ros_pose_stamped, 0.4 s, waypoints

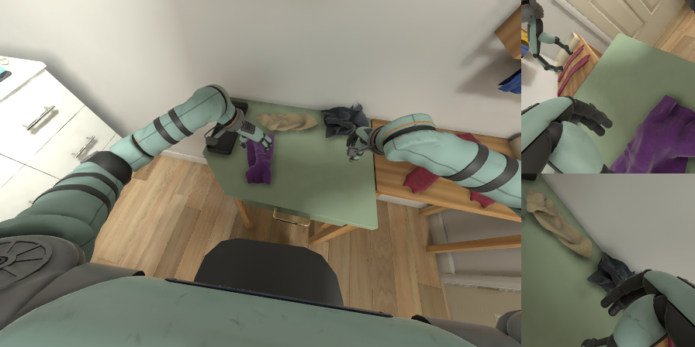R 470 -211 902, 0 0 -100, 100 0 0, 40, tips 13 13 105, 18 66 105, 3 66 106. L 478 81 865, 14 0 -99, 2 100 0, 62, tips 12 -2 104, 18 -77 105, 3 -77 105. Base. Camera 137 9 1333, 46 8 -88, 13 -99 -2
right_pose: {position: {x: 0.4698, y: -0.2112, z: 0.9023}, orientation: {x: -0.708, y: -0.707, z: -0.001, w: 0.000}}
right_gripper: {position: 0.0400}
right_thumb: {thumb_x: 0.0128, thumb_y: 0.0132, thumb_z: 0.1045}
right_index: {index_x: 0.0178, index_y: 0.0657, index_z: 0.1054}
right_middle: {middle_x: 0.0032, middle_y: 0.0658, middle_z: 0.1055}
left_pose: {position: {x: 0.4776, y: 0.0815, z: 0.8650}, orientation: {x: 0.012, y: 0.998, z: 0.000, w: 0.069}}
left_gripper: {position: 0.0624}
left_thumb: {thumb_x: 0.0123, thumb_y: -0.0016, thumb_z: 0.1040}
left_index: {index_x: 0.0180, index_y: -0.0766, index_z: 0.1054}
left_middle: {middle_x: 0.0032, middle_y: -0.0767, middle_z: 0.1053}
base: {forward: 0.0000, left: 0.0000, turn_left: 0.000}

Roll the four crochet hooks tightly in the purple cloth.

right_pose: {position: {x: 0.4697, y: -0.2112, z: 0.9024}, orientation: {x: -0.708, y: -0.707, z: -0.001, w: 0.000}}
right_gripper: {position: 0.0401}
right_thumb: {thumb_x: 0.0130, thumb_y: 0.0133, thumb_z: 0.1045}
right_index: {index_x: 0.0177, index_y: 0.0661, index_z: 0.1053}
right_middle: {middle_x: 0.0031, middle_y: 0.0658, middle_z: 0.1055}
left_pose: {position: {x: 0.4681, y: 0.0665, z: 0.8648}, orientation: {x: -0.002, y: 0.998, z: 0.001, w: 0.068}}
left_gripper: {position: 0.0625}
left_thumb: {thumb_x: 0.0124, thumb_y: -0.0016, thumb_z: 0.1040}
left_index: {index_x: 0.0180, index_y: -0.0773, index_z: 0.1048}
left_middle: {middle_x: 0.0030, middle_y: -0.0771, middle_z: 0.1053}
base: {forward: 0.0082, left: 0.0282, turn_left: -0.029}
